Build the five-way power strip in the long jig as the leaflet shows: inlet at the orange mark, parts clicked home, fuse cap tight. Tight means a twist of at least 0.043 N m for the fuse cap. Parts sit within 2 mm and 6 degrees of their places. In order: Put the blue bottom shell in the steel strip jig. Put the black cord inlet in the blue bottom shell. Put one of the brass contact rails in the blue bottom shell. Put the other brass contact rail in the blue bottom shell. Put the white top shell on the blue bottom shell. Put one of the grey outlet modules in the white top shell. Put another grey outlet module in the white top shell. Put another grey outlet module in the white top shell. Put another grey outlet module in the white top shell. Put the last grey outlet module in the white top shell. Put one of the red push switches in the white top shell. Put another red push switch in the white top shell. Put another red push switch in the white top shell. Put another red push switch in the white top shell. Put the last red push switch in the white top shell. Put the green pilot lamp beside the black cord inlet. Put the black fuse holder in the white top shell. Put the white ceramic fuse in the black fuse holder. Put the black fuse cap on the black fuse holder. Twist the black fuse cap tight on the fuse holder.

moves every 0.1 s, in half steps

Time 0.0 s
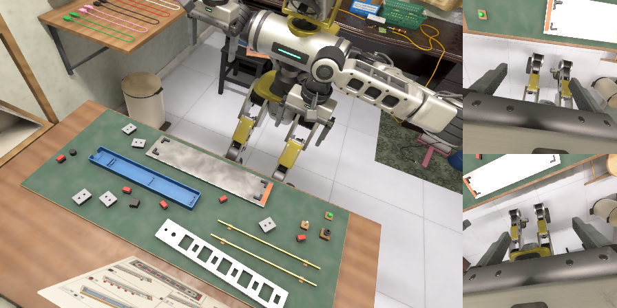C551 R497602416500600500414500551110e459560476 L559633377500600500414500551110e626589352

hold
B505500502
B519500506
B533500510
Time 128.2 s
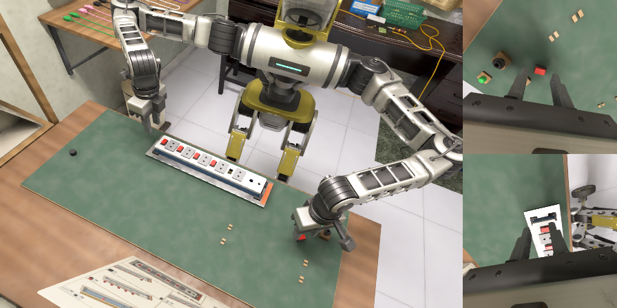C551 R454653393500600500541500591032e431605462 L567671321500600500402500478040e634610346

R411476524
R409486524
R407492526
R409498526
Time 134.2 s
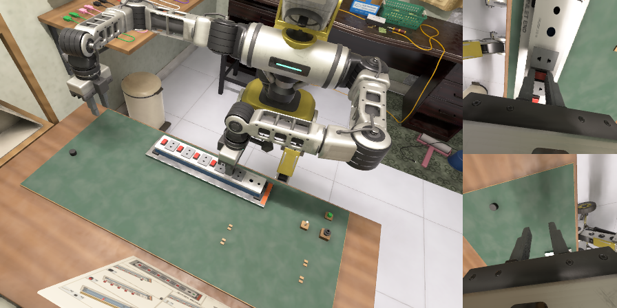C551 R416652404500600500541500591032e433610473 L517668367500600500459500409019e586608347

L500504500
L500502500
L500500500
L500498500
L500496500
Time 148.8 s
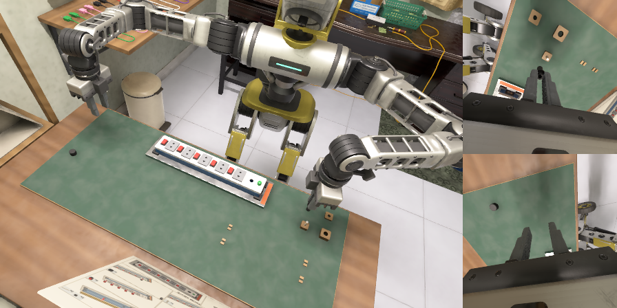C551 R416652404500600500541500591032e433610473 L567655336500600500484500401010e638602348

L417498557
L415498557
L415500557
L417502557
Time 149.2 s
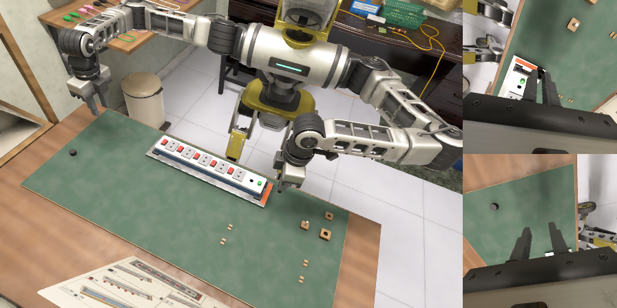C551 R416652404500600500541500591032e433610473 L548655349500600500485500401010e620600344

L423508555
L429516548
L451526532
L474532516
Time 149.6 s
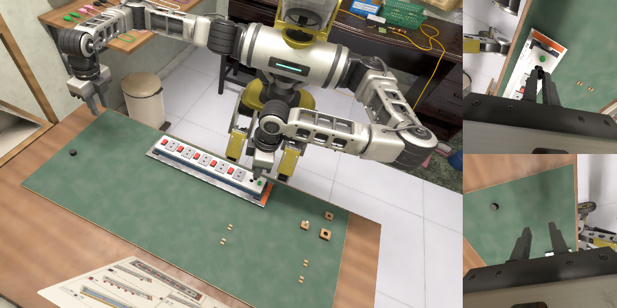C551 R415652404500600500541500591032e433610473 L534658359500600500485500401010e604602343

L493522507
L498508502
hold
hold
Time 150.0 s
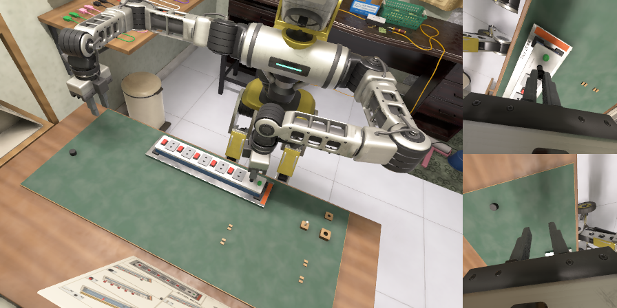C551 R416652404500600500541500591032e433610473 L533661360500600500485500401010e603603343

L502502500
L502506500
L500510500
L500512500
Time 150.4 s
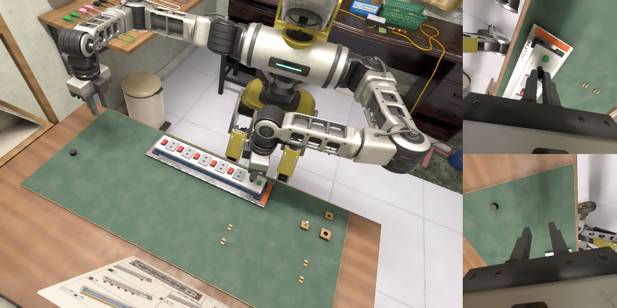C551 R416652404500600500541500591032e433610473 L533663360500600500484500401010e603604343

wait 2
L500500500
hold
L500502500e500494500
L500510500
